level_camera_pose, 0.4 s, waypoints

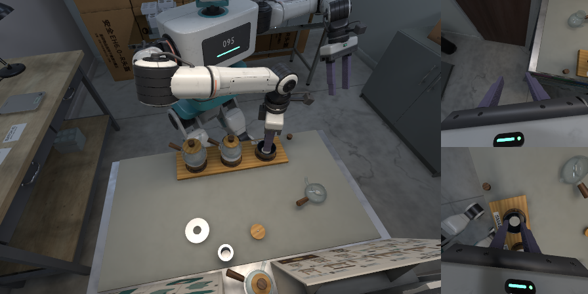R 140 566 446, 0 100 0, -19 0 -98, 35. L 430 498 647, 23 88 -41, -87 0 -49, 61. Base. Camera 648, -4 79 61, 100 4 0
R535641362500600500481500402035 L608625412523588459413500451061 B500500500

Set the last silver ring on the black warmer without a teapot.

R534638360500600500481500402035 L607625412523588459412500452061
